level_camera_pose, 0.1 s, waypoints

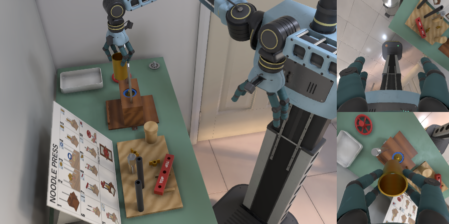R -189 780 1080, -1 100 0, 84 1 -54, 39, tips 19 -28 130, 19 28 130, -19 29 131, -19 -29 131. L 247 611 634, 0 100 0, -70 0 71, 112, tips 19 66 131, 19 -66 131, -19 -66 131, -19 66 131. Base. Camera 1083, 1 71 71, 100 -1 0
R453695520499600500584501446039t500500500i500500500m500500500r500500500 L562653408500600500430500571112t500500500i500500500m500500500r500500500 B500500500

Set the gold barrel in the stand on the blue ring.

R460696520500600500587500451024t499517496i502470489m502468488r502532488 L561653408500600500430500571112
